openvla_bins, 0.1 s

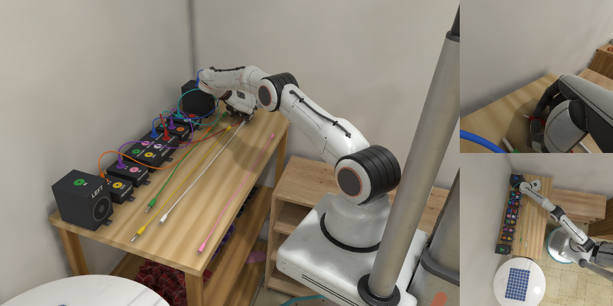R 53 -166 1677, -2 52 85, 99 -7 7, 0, tips 24 52 154, 27 78 156, 9 62 97, -14 57 87, -30 57 78. Base. Camera 1620, 1 -84 -55

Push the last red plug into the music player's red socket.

128 124 125 128 127 127 0 128 130 127 128 126 127 128 128 127 128 128 127 128 128 127 128 128 128
